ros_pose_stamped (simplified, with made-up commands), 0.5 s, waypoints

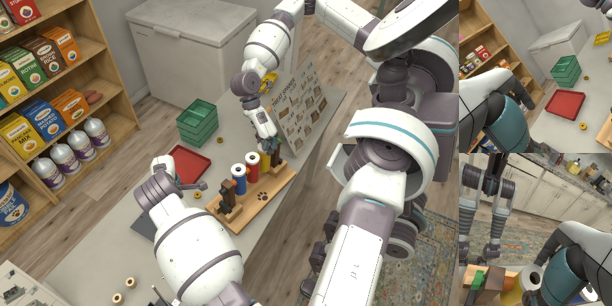R 411 65 1037, 2 -1 -100, -85 53 -2, 29, tips 22 22 153, 23 87 154, 9 56 79. L 538 429 1154, 15 -15 -98, -77 61 -21, 46, tips 21 -12 153, 21 -103 154, 9 -54 93. Base. Camera 73 762 1907, 38 -53 -76, -85 -53 -6
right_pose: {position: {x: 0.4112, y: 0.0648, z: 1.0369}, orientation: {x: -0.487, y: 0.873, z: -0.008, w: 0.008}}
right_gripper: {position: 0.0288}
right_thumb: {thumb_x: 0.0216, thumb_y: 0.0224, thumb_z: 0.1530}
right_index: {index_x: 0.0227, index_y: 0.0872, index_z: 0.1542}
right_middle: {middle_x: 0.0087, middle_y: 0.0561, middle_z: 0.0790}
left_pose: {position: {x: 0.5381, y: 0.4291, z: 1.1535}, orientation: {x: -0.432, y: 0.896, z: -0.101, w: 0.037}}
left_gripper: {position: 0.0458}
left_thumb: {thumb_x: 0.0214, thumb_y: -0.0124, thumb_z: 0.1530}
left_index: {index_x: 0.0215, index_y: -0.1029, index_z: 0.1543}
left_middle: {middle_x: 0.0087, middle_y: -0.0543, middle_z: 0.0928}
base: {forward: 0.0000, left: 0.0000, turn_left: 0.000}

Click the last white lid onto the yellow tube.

right_pose: {position: {x: 0.4112, y: 0.0640, z: 1.0285}, orientation: {x: -0.487, y: 0.873, z: -0.008, w: 0.008}}
right_gripper: {position: 0.0133}
right_thumb: {thumb_x: 0.0248, thumb_y: 0.0450, thumb_z: 0.1490}
right_index: {index_x: 0.0253, index_y: 0.0682, index_z: 0.1493}
right_middle: {middle_x: 0.0087, middle_y: 0.0562, middle_z: 0.0790}
left_pose: {position: {x: 0.5382, y: 0.4291, z: 1.1535}, orientation: {x: -0.432, y: 0.896, z: -0.101, w: 0.037}}
left_gripper: {position: 0.0462}
left_thumb: {thumb_x: 0.0216, thumb_y: -0.0120, thumb_z: 0.1530}
left_index: {index_x: 0.0216, index_y: -0.1035, index_z: 0.1543}
left_middle: {middle_x: 0.0088, middle_y: -0.0545, middle_z: 0.0926}
base: {forward: 0.0000, left: -0.0001, turn_left: 0.000}
